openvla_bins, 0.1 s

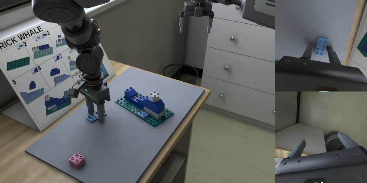R 255 -274 1308, 0 83 56, 100 1 -1, 110. L -139 75 981, 0 83 56, -68 -41 61, 46. Base. Camera 637, 0 -83 -56

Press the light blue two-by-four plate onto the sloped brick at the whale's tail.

128 128 128 128 128 128 255 128 128 128 128 128 128 15 128 128 128
